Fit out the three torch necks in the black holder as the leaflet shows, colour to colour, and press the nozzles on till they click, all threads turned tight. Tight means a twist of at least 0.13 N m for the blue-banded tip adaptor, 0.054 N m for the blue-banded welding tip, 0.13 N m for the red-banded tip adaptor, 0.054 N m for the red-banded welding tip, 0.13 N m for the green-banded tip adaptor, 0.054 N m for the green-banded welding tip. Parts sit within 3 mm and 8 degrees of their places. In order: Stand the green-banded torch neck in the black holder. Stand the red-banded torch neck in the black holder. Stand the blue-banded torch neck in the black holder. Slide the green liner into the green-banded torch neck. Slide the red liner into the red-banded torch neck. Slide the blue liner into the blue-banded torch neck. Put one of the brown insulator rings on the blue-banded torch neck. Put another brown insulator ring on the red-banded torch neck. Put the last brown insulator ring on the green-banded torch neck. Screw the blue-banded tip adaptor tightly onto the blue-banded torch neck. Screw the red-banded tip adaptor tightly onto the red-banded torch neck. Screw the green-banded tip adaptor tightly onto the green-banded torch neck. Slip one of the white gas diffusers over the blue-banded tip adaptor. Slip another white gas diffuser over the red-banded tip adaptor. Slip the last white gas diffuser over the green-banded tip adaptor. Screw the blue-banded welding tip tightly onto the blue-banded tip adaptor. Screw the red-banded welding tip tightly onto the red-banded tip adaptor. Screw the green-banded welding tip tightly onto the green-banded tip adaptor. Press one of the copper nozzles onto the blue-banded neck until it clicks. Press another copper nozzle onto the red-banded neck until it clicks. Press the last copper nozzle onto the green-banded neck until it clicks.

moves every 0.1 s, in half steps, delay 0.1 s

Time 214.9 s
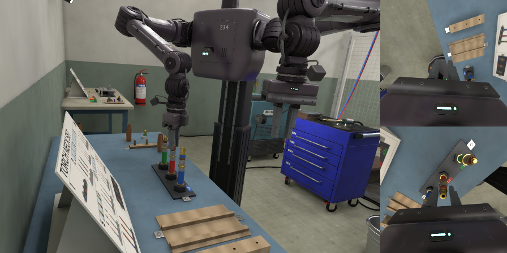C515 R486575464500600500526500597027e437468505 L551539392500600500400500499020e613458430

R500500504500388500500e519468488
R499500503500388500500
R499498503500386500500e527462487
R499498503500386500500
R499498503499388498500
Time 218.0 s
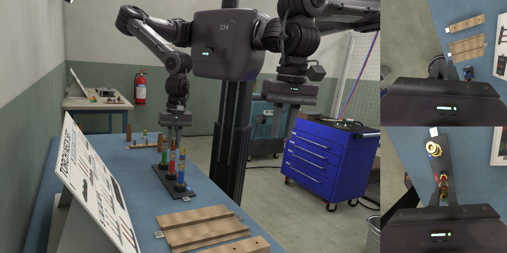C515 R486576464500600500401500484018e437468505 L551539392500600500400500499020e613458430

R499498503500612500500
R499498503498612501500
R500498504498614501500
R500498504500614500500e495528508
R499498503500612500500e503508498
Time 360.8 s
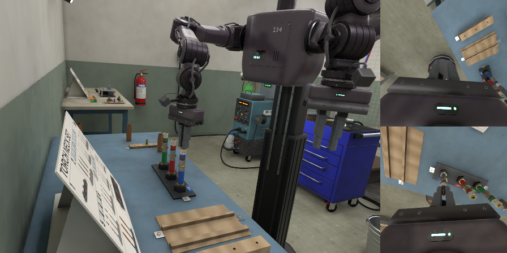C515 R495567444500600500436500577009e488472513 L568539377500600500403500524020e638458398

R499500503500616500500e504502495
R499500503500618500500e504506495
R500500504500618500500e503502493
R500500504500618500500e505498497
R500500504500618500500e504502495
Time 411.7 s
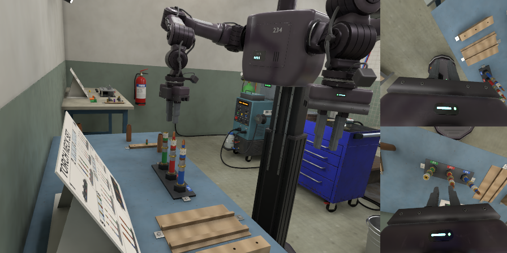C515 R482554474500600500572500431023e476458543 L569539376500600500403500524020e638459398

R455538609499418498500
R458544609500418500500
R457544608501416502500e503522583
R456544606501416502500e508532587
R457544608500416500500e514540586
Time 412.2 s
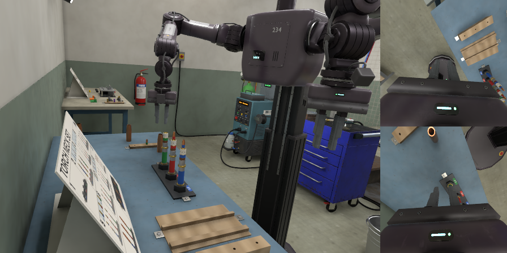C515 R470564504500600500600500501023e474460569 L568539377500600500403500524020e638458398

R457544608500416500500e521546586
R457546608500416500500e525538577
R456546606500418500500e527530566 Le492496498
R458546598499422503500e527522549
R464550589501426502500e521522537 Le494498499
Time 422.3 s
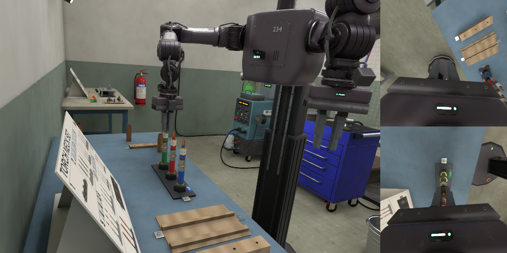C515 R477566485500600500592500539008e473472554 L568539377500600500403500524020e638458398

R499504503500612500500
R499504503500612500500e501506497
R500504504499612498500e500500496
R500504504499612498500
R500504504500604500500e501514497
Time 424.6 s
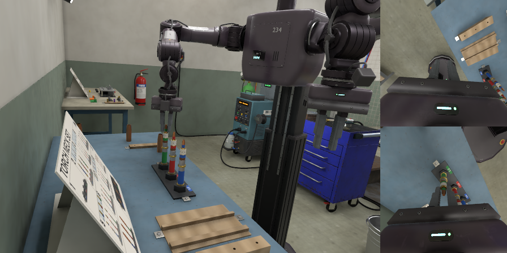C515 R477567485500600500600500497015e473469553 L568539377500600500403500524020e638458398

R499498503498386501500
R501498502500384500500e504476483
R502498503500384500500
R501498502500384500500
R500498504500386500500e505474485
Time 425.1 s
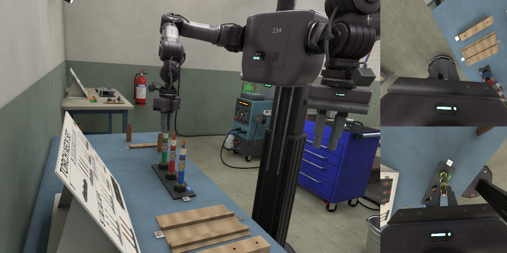C515 R477567485500600500547500588015e474462551 L568539377500600500403500524020e638458398

R499498503500386500500
R501498502500384500500
R500500504499384498500e503490493
R500498504499384498500e501498497
R499498503498386501500e499506498
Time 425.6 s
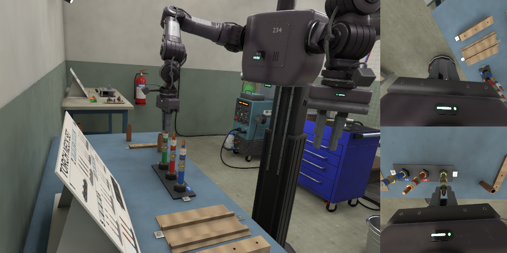C515 R477566485500600501442500581015e475456548 L569539377500600500403500524020e638458398

R501500502498386501500
R502500503500384500500e501500494
R502498503500384500500e499508498
R500498504500384500500
R499498503500386500500e501500494
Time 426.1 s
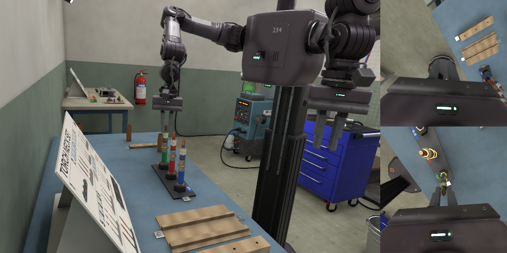C515 R477566485500600500401500484015e475457548 L568539377500600500403500524020e638458398

R502498503500386500500
R502498503500392500484
R499498503500432500500
hold
hold
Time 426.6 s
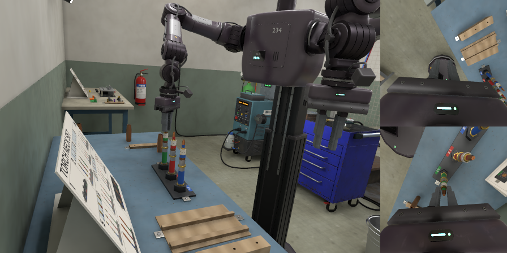C515 R477566485500600500455500411015e476454547 L568539377500600500403500524020e638458398

hold
hold
R502498503500508500500
R502500503500548500500
R501500502500592500500
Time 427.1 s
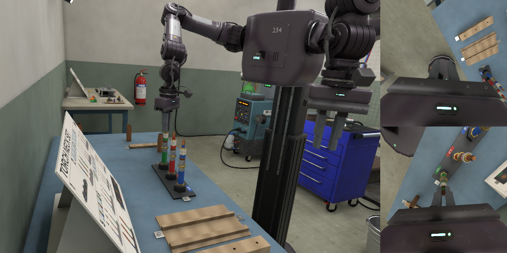C515 R477566485500600500454500411008e476454547 L568539377500600500403500524020e638458398

R500500504499612498500
R500500504500616500500
R500500504500614500500
R502500503500614500500
R502500503500616500500
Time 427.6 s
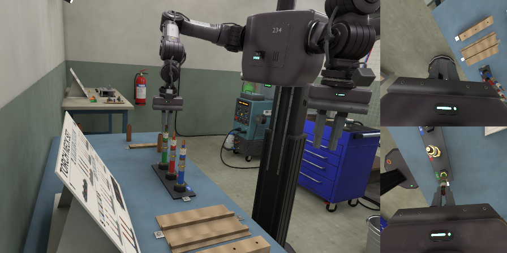C515 R477566485500600500400500492008e474461551 L568539377500600500403500524020e638458398

R501500502500616500500
R499500503500616500500e498520501
R500500504500616500500
R502500503500614500500
R502500503500614500500
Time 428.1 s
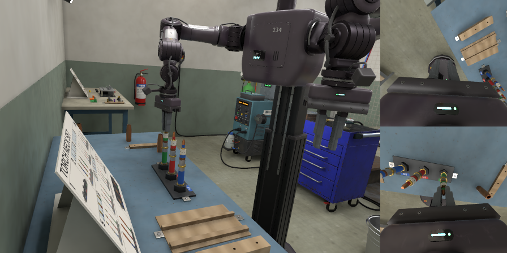C515 R477566485500600500448500586008e473468553 L568539377500600500403500524020e638458398

R499500503500616500500e500518500
R499500503500616500500e498502494
R502500503500616500500e500498493
R502500503500616500500
R499500503500616500500e500500493
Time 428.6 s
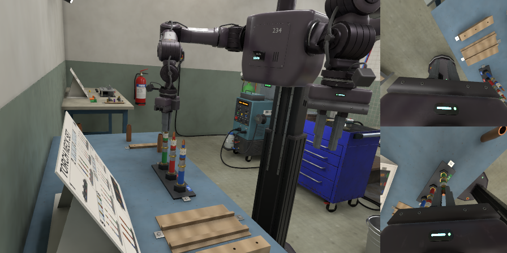C515 R477566485500600500554500584008e473471554 L568539377500600500403500524020e638458398

R500500504500614500500
R502498503500614500500e500504496
R500498504500616500500e500494493 Le494504499
R499500503500616500500
R501500502500616500500e500500493
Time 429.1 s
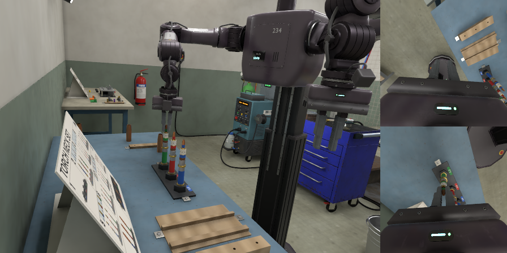C515 R477566485500600500599500490008e473471554 L568539377500600500403500524020e638458398

R501498502500616500500e500498493
R499498503500606500500
R499498503500566500500
hold
R500498504498504501500
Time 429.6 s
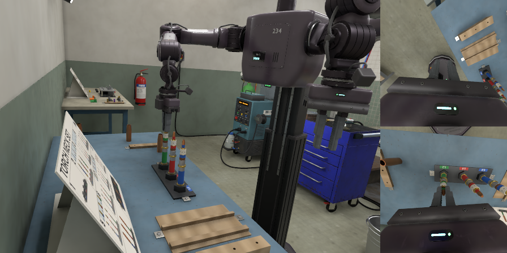C515 R477566485500600501550500413008e473473554 L568539377500600500403500524020e638459398

hold
hold
R501498502500498500510
R501498502500498500507
hold
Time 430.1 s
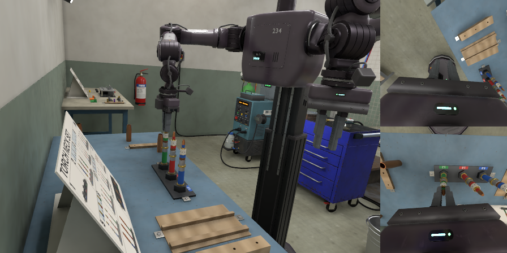C515 R477566485500600500549500413008e473473555 L568539377500600500403500524020e638459398

hold
R500500504500492500500
R500500504500452500500e499488491
R499500503500408500500
R501498502500388500500
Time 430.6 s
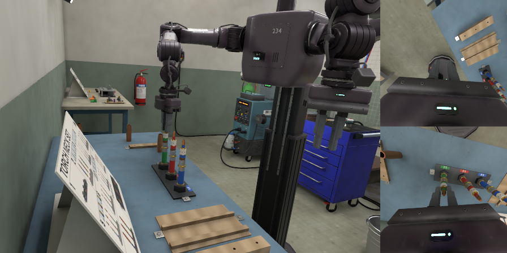C515 R477566485500600500569500428015e473472554 L568539377500600500403500524020e638459398

R501498502500384500500e499478491
R501498502500384500500
R502498503500386500500
R502500503500386500500e503478486
R499498503500384500500
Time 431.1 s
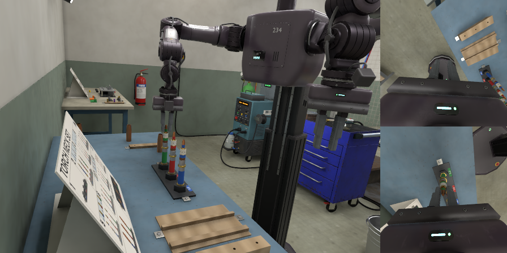C515 R478566485500600500596500529015e473467552 L568539377500600500403500524020e638458398

R499498503500384500500
R501500502499384498500e503478486
R502500503500384500500
R499498503498386501500e506470484
R500500504500386500500
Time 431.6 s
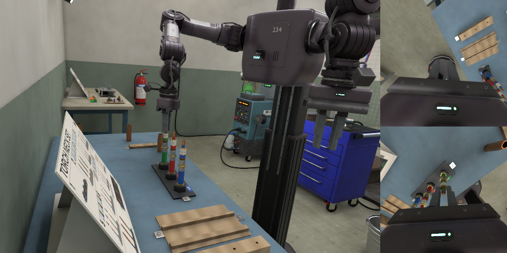C515 R478567485500600500516500599015e474460550 L568539377500600500403500524020e638458398

R499498503500384500500e502494492
R501498502500384500500
R500500504499386498500e501502497
R502498503499384498500
R502498503500384500500e499506498
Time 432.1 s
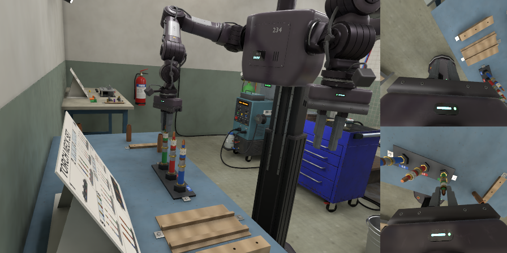C515 R477567485500600500419500558015e475456548 L568539377500600500403500524020e638458398

R501498502498386501500e499508498
R500500504500386500500e499506498
R499498503500384500500
R499500503500384500500e501498494
R502500503500384500500e499510498
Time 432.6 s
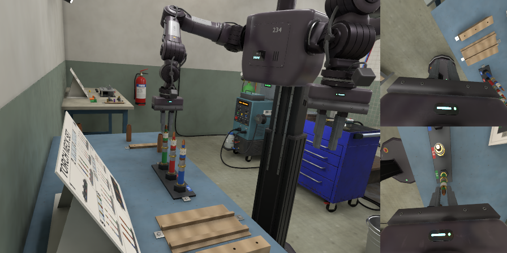C515 R477566485500600500412500453015e475456548 L568539377500600500403500524020e638458398

R502498503500394500484
R499498503500434500500
R499498503500476500500
hold
hold
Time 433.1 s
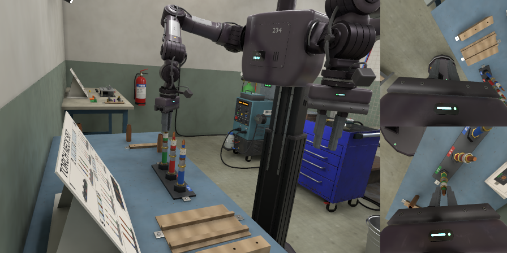C515 R477566485500600500457500410009e475455548 L568539377500600500403500524020e638458398

hold
R500500504500510500500
R502500503500550500500
R502500503500592500500
R500500504500612500500
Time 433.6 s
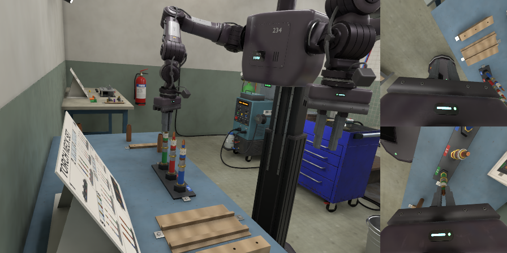C515 R477566485500600500434500425008e475457548 L568539377500600500403500524020e638458398

R500500504500616500500
R500500504500616500500
R500500504500614500500
R501500502500614500500
R501500502500616500500
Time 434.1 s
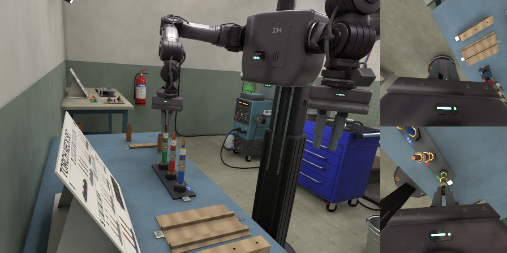C515 R477566485500600500403500525008e473465552 L568539377500600500403500524020e638458398

R499500503500616500500e498518501
R500500504500616500500
R502500503500616500500
R502500503500614500500
R499500503500614500500e500510496
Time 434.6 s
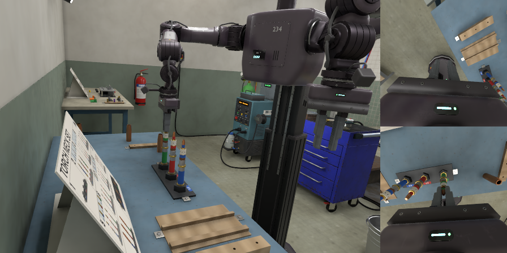C515 R477566485500600500479500598008e473471554 L568539377500600500403500524020e638457398

R499500503500616500500e499496491
R502500503500616500500
R502500503500614500500e500502496
R500500504500616500500e499496491
R500500504500616500500e499496491
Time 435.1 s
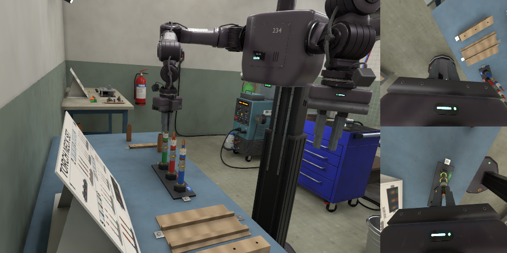C515 R477566485500600500578500563008e473472555 L568539377500600500403500524020e638458398

R502500503500616500500e500498493
R501500502500614500500
R499500503500614500500e500502493
R500500504499616498500e498498494
R499500503500616500500
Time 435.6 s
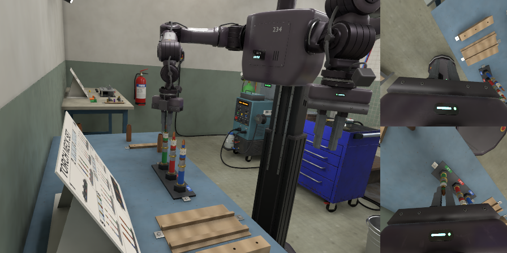C515 R477567485500600500591500458008e473472554 L568539377500600500403500524020e638458398

R502500503500608500500
R500500504500566500500
R500500504500522500500
hold
R501500502500500500500
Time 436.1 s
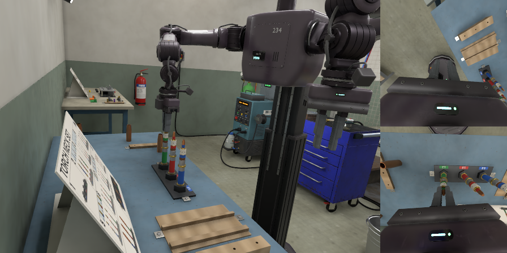C515 R477567485500600500548500412008e473475555 L568539377500600500403500524020e638458398

R501500502500500500510
R500500504500500500508
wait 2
R501498502500492500500
R501498502500450500500e500486488
R501498502500406500500
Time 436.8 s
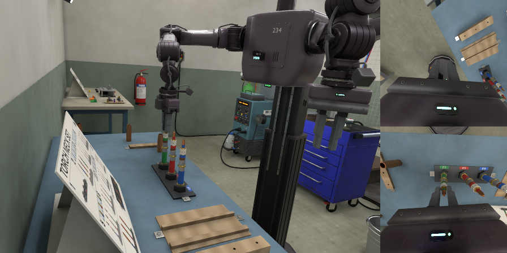C515 R477567485500600500550500414016e473475555 L568539377500600500403500524020e638458398

R501498502500388500500
R499498503500386500500e499482491
R499498503500386500500
R501498502500384500500e502478485
R502500503500384500500
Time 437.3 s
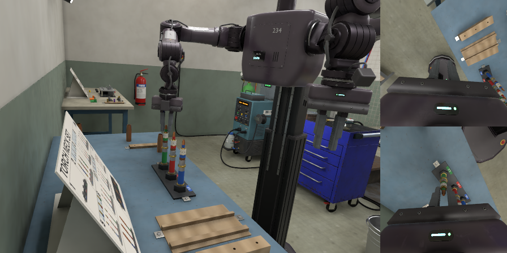C515 R477567485500600500600500497016e473469553 L568539377500600500403500524020e638458398

R499500503499384498500
R500500504500384500500e502478489
R501498502500386500500
R501498502500386500500e505472485
R499498503500384500500
